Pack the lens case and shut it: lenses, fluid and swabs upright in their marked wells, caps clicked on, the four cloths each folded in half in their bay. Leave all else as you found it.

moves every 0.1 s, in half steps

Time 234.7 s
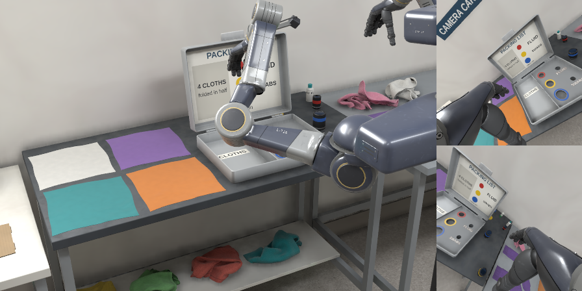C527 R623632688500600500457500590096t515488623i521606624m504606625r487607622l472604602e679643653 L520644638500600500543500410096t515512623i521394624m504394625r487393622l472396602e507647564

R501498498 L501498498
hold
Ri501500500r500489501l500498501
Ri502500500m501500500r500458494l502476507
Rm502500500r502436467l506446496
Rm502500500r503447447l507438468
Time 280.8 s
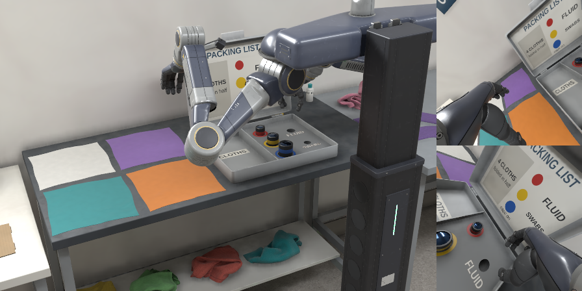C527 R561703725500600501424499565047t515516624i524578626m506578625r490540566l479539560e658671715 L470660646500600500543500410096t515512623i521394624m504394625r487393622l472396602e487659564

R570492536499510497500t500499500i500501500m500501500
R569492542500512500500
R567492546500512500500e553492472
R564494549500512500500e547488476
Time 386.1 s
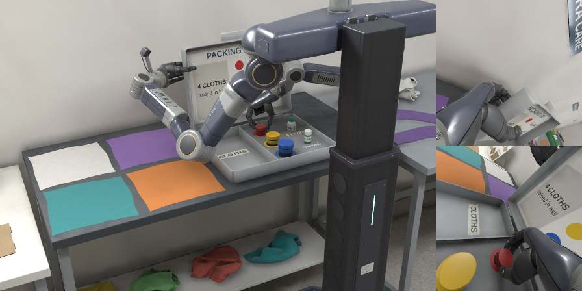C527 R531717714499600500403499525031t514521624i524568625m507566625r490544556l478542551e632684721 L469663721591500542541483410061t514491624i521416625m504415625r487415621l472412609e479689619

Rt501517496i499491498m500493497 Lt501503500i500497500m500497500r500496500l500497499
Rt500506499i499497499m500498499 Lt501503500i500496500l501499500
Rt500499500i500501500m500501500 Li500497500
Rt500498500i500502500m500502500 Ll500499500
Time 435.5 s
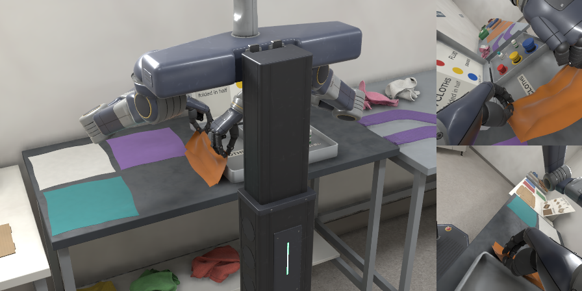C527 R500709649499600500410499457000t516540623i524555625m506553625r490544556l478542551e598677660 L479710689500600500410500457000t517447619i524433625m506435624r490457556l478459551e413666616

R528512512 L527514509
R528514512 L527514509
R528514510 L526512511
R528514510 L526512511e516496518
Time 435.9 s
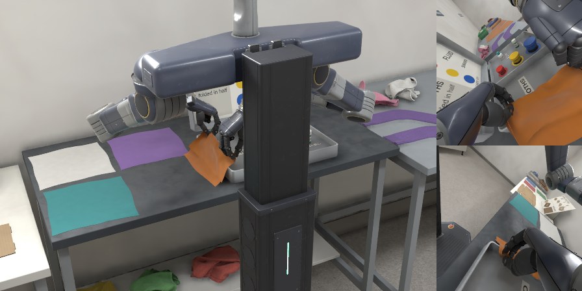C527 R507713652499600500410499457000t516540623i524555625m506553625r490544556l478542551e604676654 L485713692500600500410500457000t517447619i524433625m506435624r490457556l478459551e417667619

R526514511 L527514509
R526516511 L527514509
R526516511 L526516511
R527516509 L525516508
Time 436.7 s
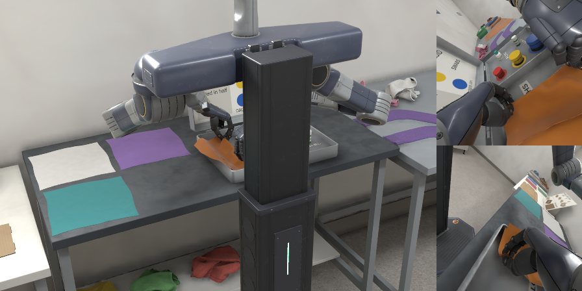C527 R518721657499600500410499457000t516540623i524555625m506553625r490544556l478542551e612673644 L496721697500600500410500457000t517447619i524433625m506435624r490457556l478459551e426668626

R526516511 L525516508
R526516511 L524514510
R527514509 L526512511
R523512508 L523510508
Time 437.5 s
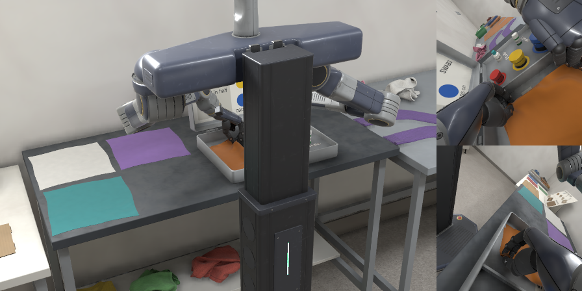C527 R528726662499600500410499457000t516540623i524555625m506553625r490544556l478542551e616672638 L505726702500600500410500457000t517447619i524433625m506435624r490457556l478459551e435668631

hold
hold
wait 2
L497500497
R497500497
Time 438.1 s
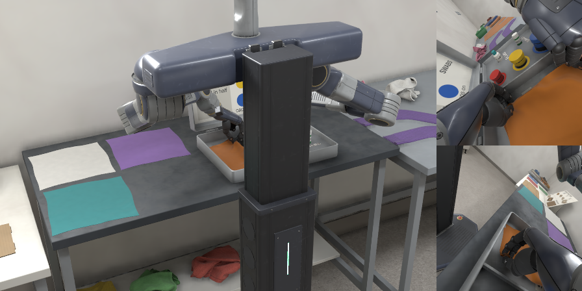C527 R528726662499600500410499457000t516540623i524555625m506553625r490544556l478542551e616671637 L505726701500600500410500457000t517447619i524433625m506435624r490457556l478459551e435668631

L497498497
hold
R499498497
hold
L501498498
R501498498
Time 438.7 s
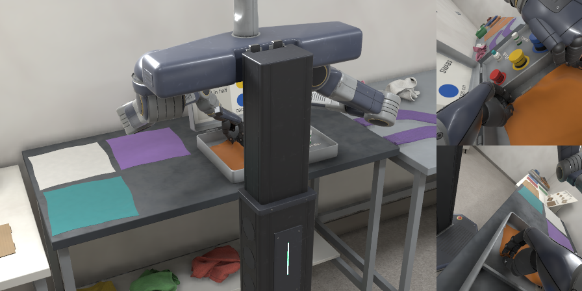C527 R528726662499600500410499457000t516540623i524555625m506553625r490544556l478542551e616671638 L505726701500600500410500457000t517447619i524433625m506435624r490457556l478459551e435668630

R503496499 L503496499
R504494500 L504494500
R504494500 L506494500
R504494500 L506494500
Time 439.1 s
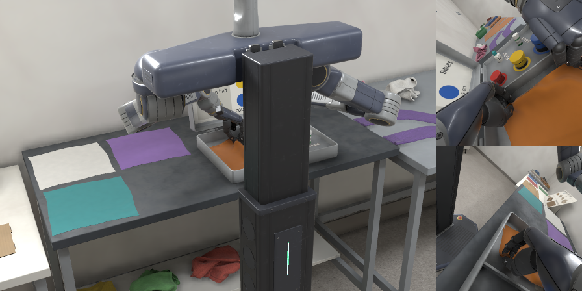C527 R529725662499600500410499457000t516540623i524555625m506553625r490544556l478542551e617671637 L506726702500600500410500457000t517447619i524433625m506435624r490457556l478459551e436668631

R504494500 L506492500
R504494502 L504494500
R503496499 L503496499
R501496498 L502496501
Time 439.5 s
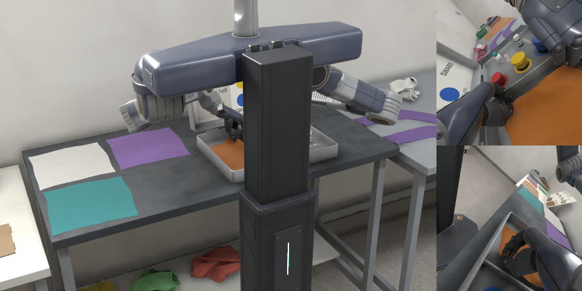C527 R530724663499600500410499457000t516540623i524555625m506553625r490544556l478542551e617670637 L508725702500600500410500457000t517447619i524433625m506435624r490457556l478459551e437667632

hold
hold
L502498496
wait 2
Rt501515494i498492497m499493496r500499501 Lt500496499m500504499
Rt500504498i499500499m500500498r500498503l500499501 Lt499508502i499505499m500502500r500500503l500501501
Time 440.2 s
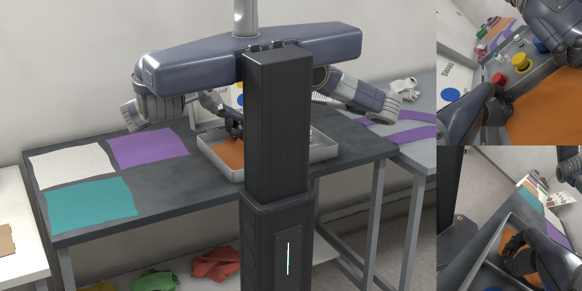C527 R530724663499600500410499457000t516540623i524555625m506553625r490543556l478542551e617670637 L508724703500600500410500457000t517447620i524433625m506435624r490457556l478459551e437667632

Rt499492500i499508500m500509499r500499505l501498504 Lt498521505i500502500m500499501r500504506l501502505
Rt499488501i500510500m500512500r500498506l501498505 Lt498524504i500499500m500498501r500502505l501502508
Rt499486502i500510501m500511501r500499504 Lt499520503i501497501
Rt499492501i500505501m500505501 Lt499510501r500500502
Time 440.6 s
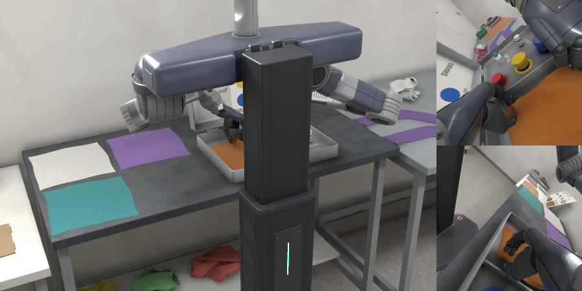C527 R530724663499600500410499457018t515531624i524564625m506564625r490541562l479540556e617670637 L508724703500600500410500457020t515470624i524434625m506435625r490459562l479461558e437667632

Rr500500502l500500502 Lt500503500r500500502l500500502
Lm501498501r500500502
R503500499500502500500r500500502l500500502 Lr500500502
Rr500500502 Lr500500502
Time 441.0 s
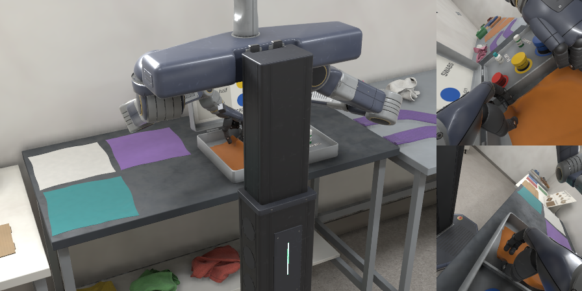C527 R530724663499600500410499457021t515530624i523566626m506565625r490541564l478540558e617670637 L508724703500600500410500457024t515472624i524433626m507433626r490459564l478461560e437667632

R501500498t500496501
Rl501500501
Rt500496501r500499501 Lr500500501
Lm499500500
hold
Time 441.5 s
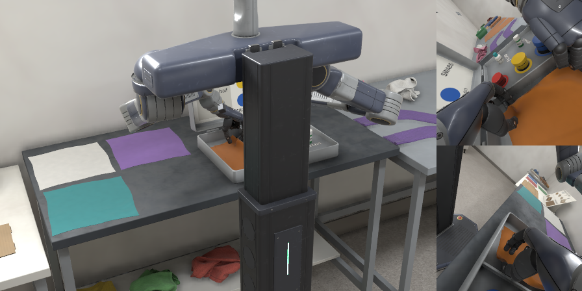C527 R530724663499600500409499458023t515528624i523566626m506565625r490540566l479540559e617670637 L508724703500600500410500457024t515472624i524433626m506433626r490459566l478461560e437667632

Rl500499500
R501498498 L499496497
R499492497 L499492497m500501499
R499486497 L499486497
R497480497500498500500t500499500 L497480497
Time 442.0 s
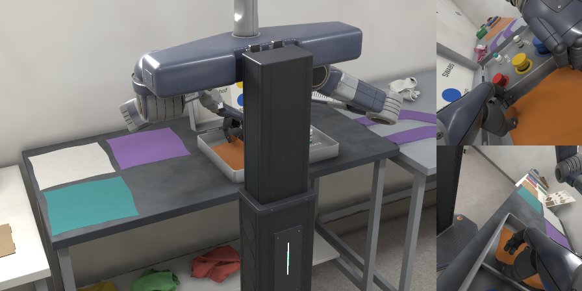C527 R530723663499600500409499458024t515526625i523566626m506565625r490540566l479539559e617670637 L508723703500600500410500457024t515472624i524433626m506434625r490459566l478461560e437667632

R495476496t500501500 L495478496
R493476495t500502500 L495478496
R492478494 L493478495
R487482495e497492518 L492478492
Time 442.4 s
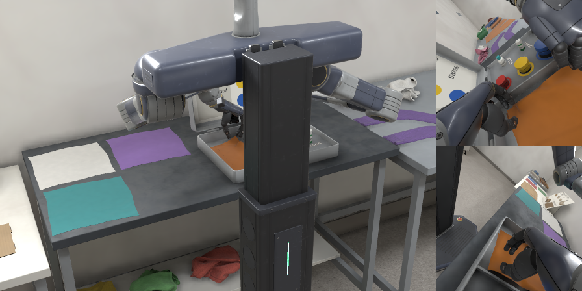C527 R529718662500600500410499457023t515528625i523566626m506565625r490540566l479539559e617669639 L507719702500600500410500457024t515472624i524433626m506434625r490459566l478461560e435665632

R481484494 L489480489
R476484494 L487484486
R474486494 L485486483
R475490492 L486488481
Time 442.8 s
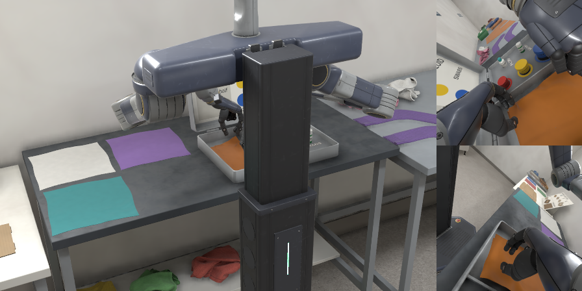C527 R524715661500600500410499457023t515528625i523566626m506565625r490540566l479539559e616668644 L504715700500600500410500457024t515472624i524433626m506434625r490459566l478461560e431665631

R477494492 L487490484
R483496495 L492494488e487496495
R488496497 L495496491e492496499
Le496498498
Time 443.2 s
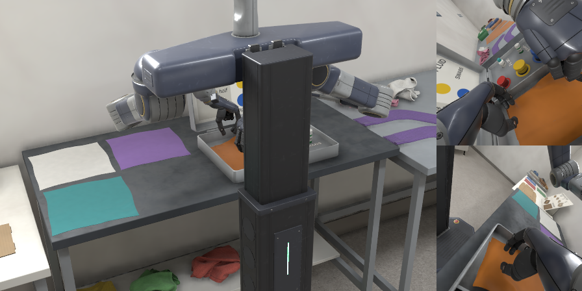C527 R520714661500600500410499457023t515528625i523566626m506565625r490540566l479539559e613669647 L503714698500600500410500457024t515472624i524433626m506434625r490459566l478461560e428664629

hold
hold
hold
R496504498t500501500i500499500m500499500 L498504495t500499500i499502499
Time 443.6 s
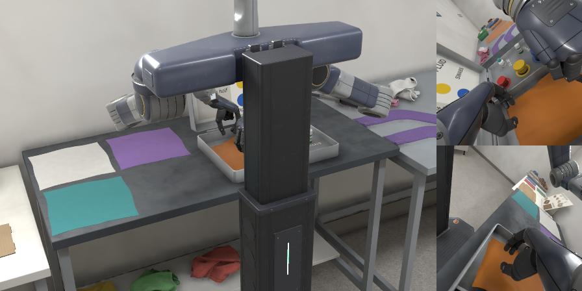C527 R520714661499600500410499457023t515528625i523566626m506565625r490540566l479539559e613669647 L503714697500600500410500457024t515472624i524433626m506434625r490459566l478461560e428664629

R493510501m501500500 L496510494t500494499i499505499m500502500r500500499l500500499
R491516505t500507498i500497499m500498499r500501499 L497516492t500498500i500503500m501500500r500501500
R491518507t500503500i500497500m500497500r500501500 L497518492500498500500t501493498i500504499m500503499r500500498l501500498
R490520504t500506498i500497499m500498499r500500499 L497520492t500502500i500499500m500499500r500500501l501500500
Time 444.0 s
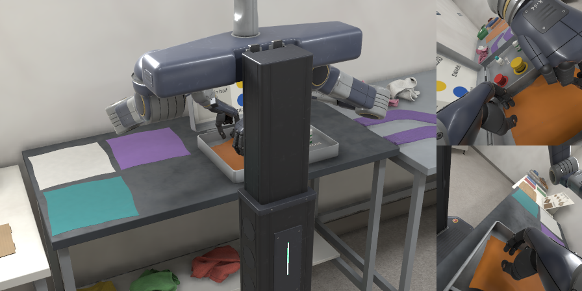C527 R518717662500600500410499457016t515532624i523563625m506563625r490540566l479539559e612671648 L502717696500600500410500457016t515467623i524438625m506436624r490460565l479461559e428666628

R492524503t500500501i500498501m500498501r500500501 L497524492t500496499i500502499m500503499r500500499l501500500
R496526500t500503500i500498500m500499500r499500500 L499526493499500502500t499502502i500501501m500501501r500500501l500500501
R498524499t501508498i500496499m500496499r500500498l500501498 L500524496t500499500i500501500m500501500
R499520497t500499500i500500499m500499500r499500500l500501500 L499522497t501492498i499504499m500504499r500500498l500500498
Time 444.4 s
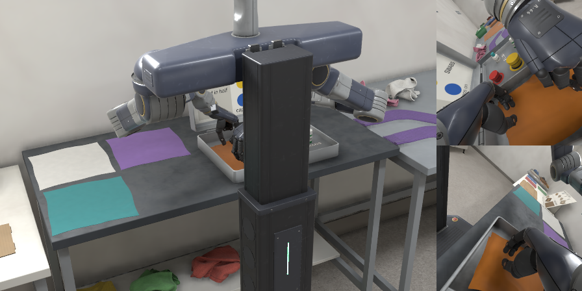C527 R517723663499600500410499457007t516538623i523559625m506560624r490540565l479539558e610673648 L502723696499600500410499457015t515468624i523439625m506437625r490460566l479461559e429669627

R499518497i500501500r500500501l500500501 L499518497t500499500i500501500m500501500r500500501l500500501
R499514497 L499512497t500493498i500503499m500503499r500500499l500500499
R499510497 L499508497t499505502i501498501m500500501r500500502l500500501
Lt500497500i500501500m500502500r500499500
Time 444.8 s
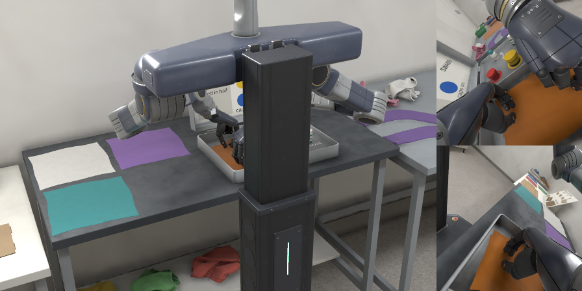C527 R517726663500600500410499457013t515533624i523561625m506561625r490540566l478539560e610674647 L502726696499600500410499457009t515464623i524440625m506439624r490460565l478461559e430670626

Lt500505502i500498501m500499501r500500501
hold
Lm500499501
hold
R499500497 L499500497
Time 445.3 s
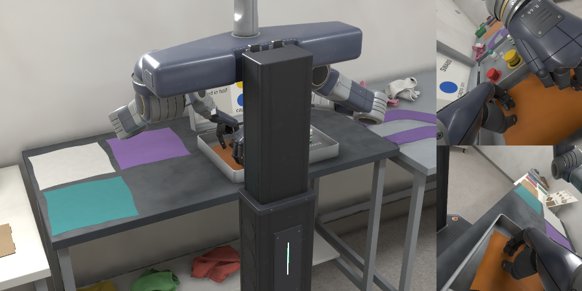C527 R517726663499600500410499457014t515533624i523561625m506561625r490540566l478539560e610674647 L502726696499600500410499457014t515467625i523439625m506439625r490460566l478461559e430670626

R499502497 L499504497
R499504497 L499504497
L499504497
R501502498 L499504497
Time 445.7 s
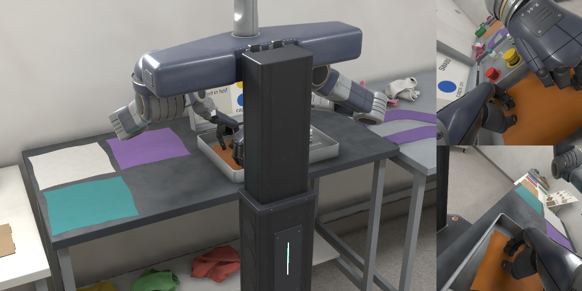C527 R517727663499600500410499457014t515533624i523561625m506561625r490540566l478539560e610674647 L502727696500600500410499457014t515467625i523439625m506439625r490460566l478461559e430671626

R499504497
R499504497 L499504497
R499504497
R497504497 L495504496
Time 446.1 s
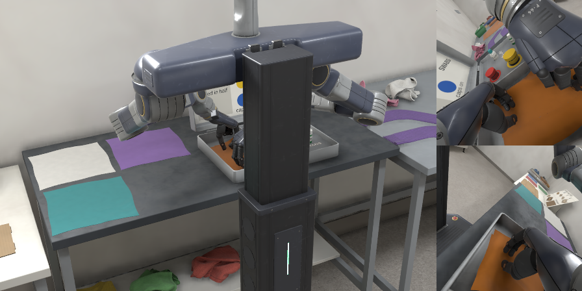C527 R517727663499600500410499457014t515532624i523561625m506561625r490540566l478539560e610675646 L502727696500600500410499456013t515467625i523439625m506439625r490460566l478461559e430671626

R495504496 L492504494
R493504495 L490504493i500499500
R492502494 L488504493
R492502494i501501500 L489504491t499502500
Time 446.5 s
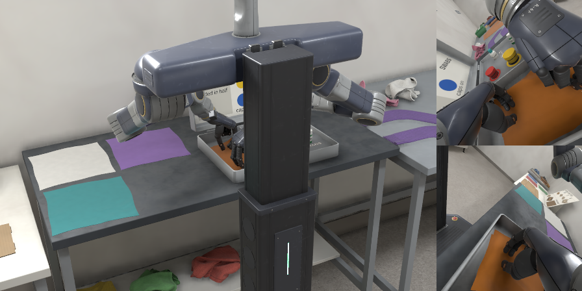C527 R516727662500600500410500457014t515532624i523561625m506561625r490540566l478539560e609675647 L500727695500600500410500456012t515466624i523438625m506439625r490460566l478461559e429671625

R491502496 L489504491t499503500
R493502495i501501501 L488502493i501500500
R493502495 L488504493t500503500
R493504495i500501501 L488504493
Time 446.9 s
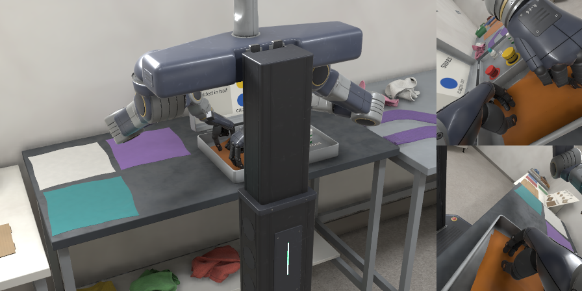C527 R515727662500600500410499457014t515532624i524560625m506561625r490540566l478539560e608675648 L498727694500600500410500456014t515468624i524439625m506439625r490460566l478461559e427672624

R493504495 L489502491
R495502496
Ri500503500 L495504496t500498500i499501500m500502499
Lt501492498i499504499m500504498r500500498l501500498
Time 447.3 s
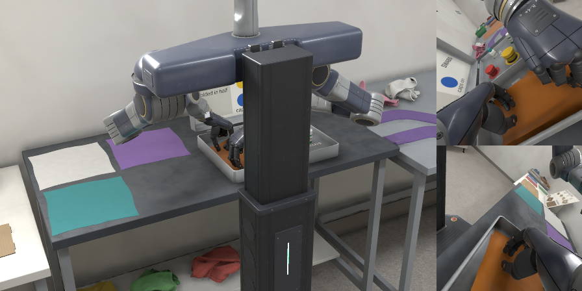C527 R514727661500600500410499457014t515532624i524561625m506561625r490540566l478539560e608676648 L497727693500600500410500457013t515468624i524439625m506440625r490460566l478461559e426672623

Lt501487496i499506498m500506497r500500497
Rt501500501i500502501 Lt501489497m500505498l501500497
Lt501495499r500500497
Lt500499500i500501500m500501500r500500497l501500497
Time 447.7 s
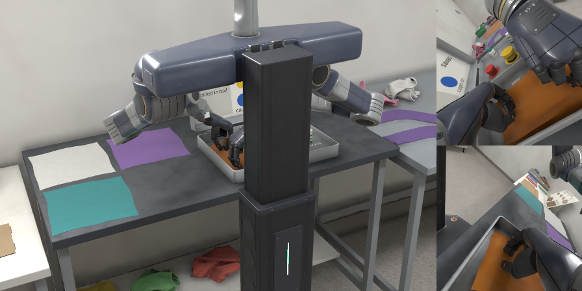C527 R514727661500600500410499457014t515532625i524562626m506561625r490540566l478539560e608676648 L497728693500600500410500456001t516459622i523443624m506444623r490460562l479461556e426672623

R498504499 Lt500501501i500500501m500500501
Lt500503501i500499501r500500497l500500498
R493504495 L495502496r500499498l500499499
R490502493t500500499 L493502495t500503501
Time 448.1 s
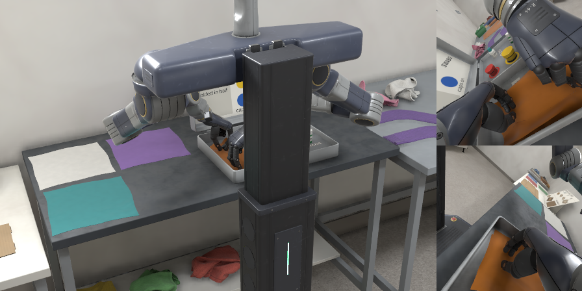C527 R513727661500600500410500457015t515532625i524562626m506561625r490540566l478539560e607676648 L496727693500600500410500456004t516462623i523442625m506443624r490460559l479460554e426672623

R488502493 L492502494t500502501m500499501r500499501l500499501
R490502493t500501499 L492502492t500502501l500500502
R493502495i501501500 Lt500502501r500500503
Ll500501502
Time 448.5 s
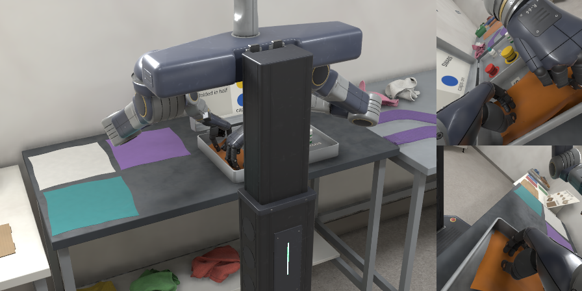C527 R512727660499600500410499457014t515532624i524561625m506561625r490540566l478539560e606677649 L496727693500600500410500457006t515463624i523442625m506443625r490459562l479460555e425673622

Lr500500502
Ll500500502
R499500497t499499500i500502500m500501500 Lr500500501
R499494497i500503500 L497496497t500503501i500498501m500499501r500500502
R499488497t499496500i500505500m500503500 L497490497t500506501i500495501m500495501l500500501
R499484497t500497500i500502500 L498484499500502500500t500506500i500494500m500494500r500500502l500500502
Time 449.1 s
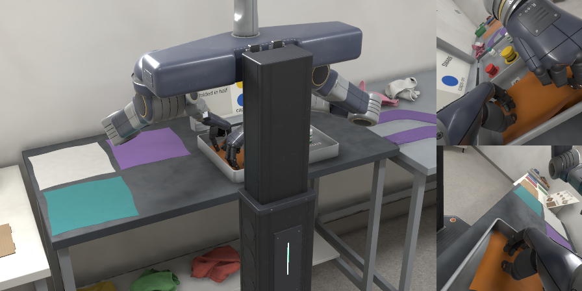C527 R512726660500600500410499457017t515531624i524564625m506562625r490540566l478539560e606676649 L495727693499600500410499457010t515466624i523440625m506441626r490459564l478460558e425672622

R501482498500502500500t500497500i500502500m500504500 L501482498i500496500
R507484499 L505484498t500504500i500496500m500496500r500500501
R513488501t500497500i500502500m500503500 L509486499t500504500i500496500m500496500l501501501
R520490504 L515488500
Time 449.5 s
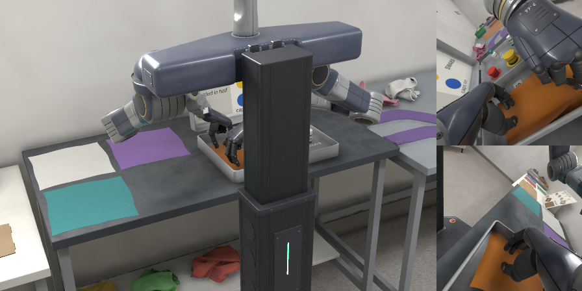C527 R513723661499600500409499458023t515528624i524566625m506566625r490540566l478539560e608675649 L496723693499600499410499457021t515471624i523435625m506435625r490459566l478461560e425671623

R526492506t500497500i500502500m500502500 L521492502t500503500i500497500m500497500
R527494507 L524494504
R526496506 L525494502
R525500508 L523496501t500501500m500499500
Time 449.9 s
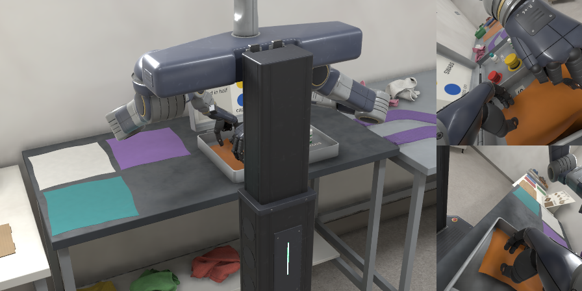C527 R519722663499600500409499458028t514525624i524568625m506568625r490540566l478539560e611673646 L502722694499600499409499458027t515474624i523432625m507432625r490459566l479461560e428670626

R523502508 L520500504
R517502505 L518502503
R514502504 L514502502
R512502503 L509502499
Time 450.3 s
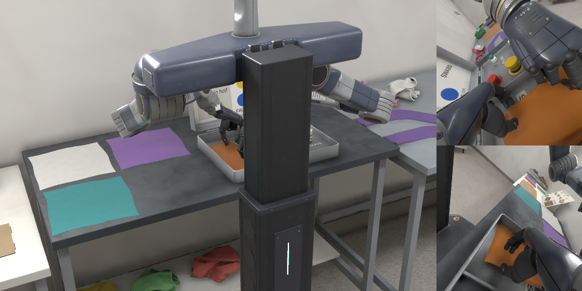C527 R523722665499600500409499458028t514525624i524568625m506568625r490540566l478539560e614672643 L506723695499600499410499457028t515474624i523432625m507432625r490459566l479461560e432670628

R508502501 L504500500
hold
hold
hold
R499502497 L502502496
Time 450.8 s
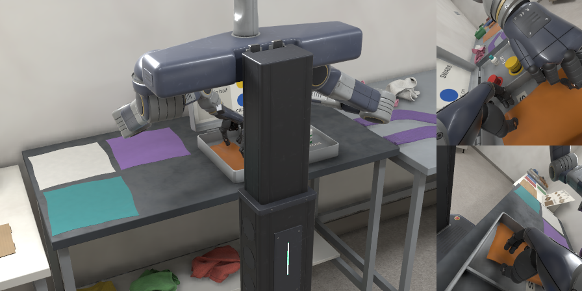C527 R524723665499600499409499458028t514525624i524568625m506568625r490540566l478539560e614672642 L507723696499600499410499457028t515474624i523432625m507432625r490459566l479461560e432670628

R499506497 L502506496
R501510498 L502510496
R501510498 L503512499
R501510498502498501500 L503512499e505498504
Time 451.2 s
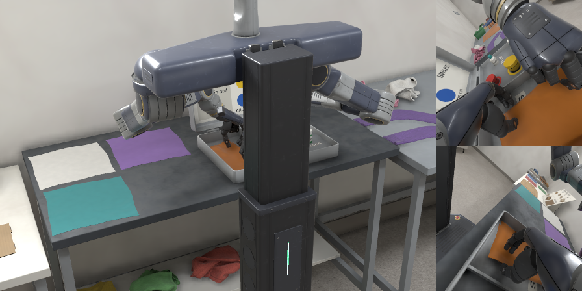C527 R525725665500600499409499458028t514525624i524568625m506568625r490540566l478539560e614672642 L507725696499600500409499458028t515474624i523432625m507432625r490459566l479461560e433671628

R501510498 L501510498
R499508497 L501506498
R499506497 L502504496
R499502497
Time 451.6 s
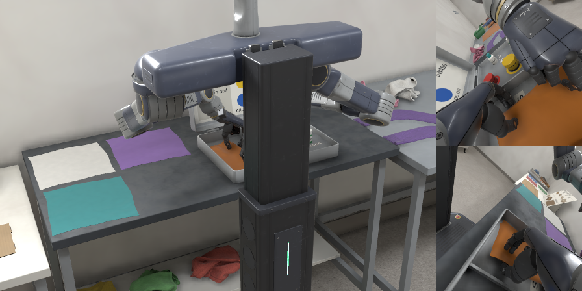C527 R525727665499600500410499457028t514525624i524568625m506568625r490540566l478539560e614673641 L508727696499600499410499457028t515474624i523432625m507432625r490459566l479461560e433670628

hold
hold
Rt501505500i500495500m500495500 Lt500496500i500505500m500505500
hold
Ri500495500 Lt500496500m500505500
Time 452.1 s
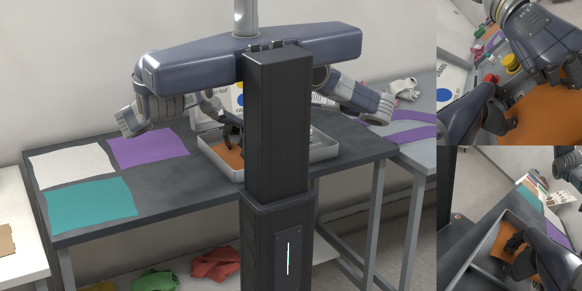C527 R525727665499600500410499457020t515529624i524564625m506564625r490540566l478539560e614673641 L508727696499600499410499457020t515471624i523436625m507436625r490459566l479461560e433671628

Rt500504500i499495500m500495500 Lt500496500i500505500m500505500
Ri500495500m500495500 Li500505500m500505500
Rt500503500i500495500m500495500 Lt500497500i500505500m500505500
Rt500504500i500494500m500495500 Lt500496500i500505500m500505500
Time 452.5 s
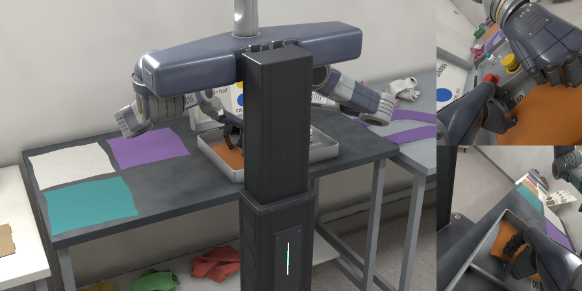C527 R525727665499600500410499457011t515533624i524558626m506558625r490540566l478539560e614673641 L508727696499600499410499457011t515468624i523441625m507441625r490459566l479461560e433671628

Ri500494500m500495500 Lt500496500i500505500m500505500
Rt500504500i500494500m500495500 Lt500496500i500505500m500505500
Rt500504500i500494500m500495500 Lt500496500i500506500m500506500
Rt500504500i500494499m500495500 Lt500496500i500506500m500506500
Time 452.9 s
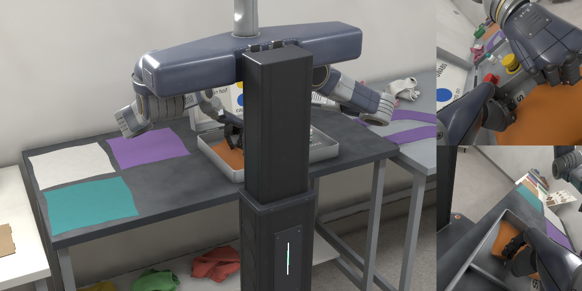C527 R525727665499600500410499457000t515537624i524552626m507553625r490540566l478539560e614673641 L508727696499600499410499457001t515463624i524447626m507447626r490459566l479461560e433671628

Rt500504500i499494498m500495500 Lt500496500i500506499m500506500
Rt500505500m500494500 Lt499495500i500505498m500506499
Rt500502500i499499500m500497499 Lt499494500
Rt501510497i498496499m499494497r500500499l500500499 Lt500492498i499504499m499506497l500500499
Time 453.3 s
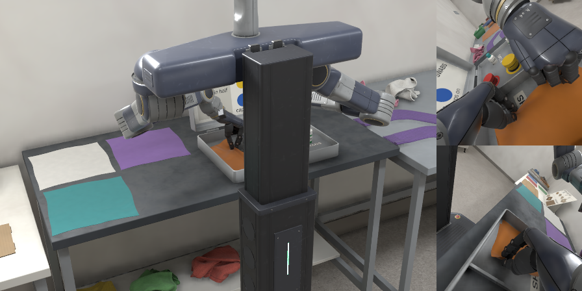C527 R525727665499600500410499457000t515536626i524550626m507551627r490540566l478539560e614673641 L508727696499600499410499457000t515464626i524453625m507450627r490459566l479461560e433671628

Rt501518494i497491497m498491495r500500497l501500497 Lt501484495i498506498m498508496r500500498l500500498
Rt502522492i497489496m498489494 Lt502477491i497508496m498511494r500500497l500500497
Rr500500497l501501497 Li497509496l501500497
Rr500500497l501501497 Lr499500497
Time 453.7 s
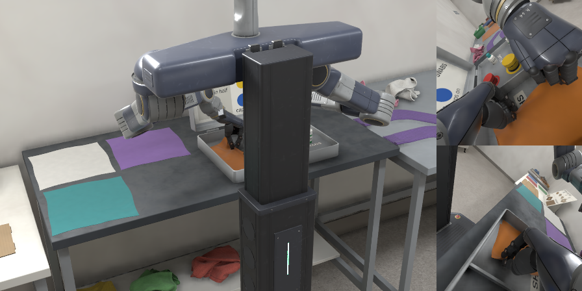C527 R525727665499600500410499457000t514536625i524548625m505550626r490540563l479539557e614673641 L508727696499600499410499457000t515463625i525452625m507451626r491460563l479461557e433671628

Lr499500497l501499497
Rr500500497l500500498
Rr500500497l500500498 Lr500500497l500500498
Rl500500498 Lr500499497l500500498
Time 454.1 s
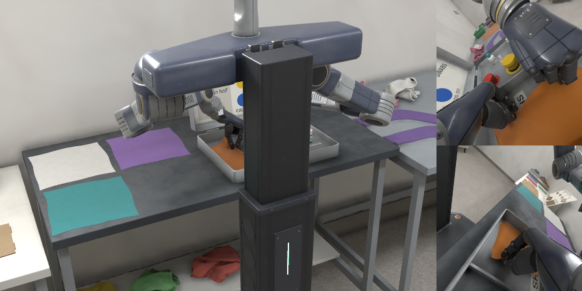C527 R525727665499600500410499457000t514536625i524548625m505550626r490540560l479540554e614673641 L508727696499600499410499457000t515463625i525452625m507451626r490460560l479461554e433671628

Rr500501497l500501498 Ll500500498
Rl500501498 Lr500499498l500499498
R499498497 L499498497r500499498
R499496497r500501499l500501499 L499496497l500499499
